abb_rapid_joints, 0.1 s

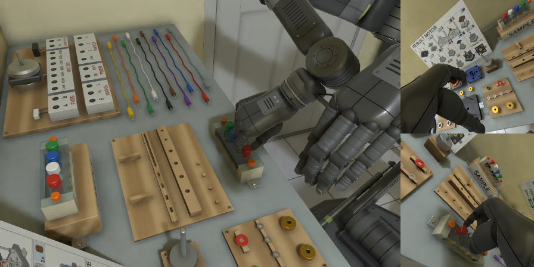R joints 123 38 -111 121 -118 89 -92, 503 -183 65, 1 -27 -96, 99 -16 5, 8, tips 15 31 124, 15 61 125, 6 45 63, -10 43 56, -22 41 51. L joints 115 17 -70 93 -111 103 -110, 531 12 240, 0 0 -100, -100 0 0, 96, tips 15 12 123, 21 -106 124, 4 -106 125, -13 -107 122, -28 -104 102. Torso joints 176. Camera 825 158 517, -39 -63 -67, -86 51 2
T_ROB_R: MoveAbsJ [122.9,38.1,-111.3,120.6,-118.5,88.8,-92.4], vmax, fine, tool0;
T_ROB_R: g_MoveTo 7.6;
T_ROB_R: Set_thumb [15.2,30.5,123.7];
T_ROB_R: Set_index [15.4,61.5,125.4];
T_ROB_R: Set_middle [6.2,44.8,62.8];
T_ROB_R: Set_ring [-9.9,42.9,55.6];
T_ROB_R: Set_little [-21.7,41.5,51.0];
T_ROB_L: MoveAbsJ [115.0,16.8,-70.4,92.8,-110.9,103.1,-110.0], vmax, fine, tool0;
T_ROB_L: g_MoveTo 96.0;
T_ROB_L: Set_thumb [15.0,12.0,123.1];
T_ROB_L: Set_index [21.1,-105.6,124.2];
T_ROB_L: Set_middle [3.9,-106.2,125.3];
T_ROB_L: Set_ring [-12.6,-106.9,121.5];
T_ROB_L: Set_little [-28.2,-104.4,102.2];
Set_torso [176.2];

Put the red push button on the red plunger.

T_ROB_R: g_MoveTo 0.0;
T_ROB_R: Set_thumb [15.7,32.5,123.2];
T_ROB_R: Set_index [15.4,59.0,124.9];
T_ROB_R: Set_middle [6.1,44.9,62.7];
T_ROB_R: Set_ring [-10.0,43.2,55.4];
T_ROB_R: Set_little [-21.1,40.7,51.2];
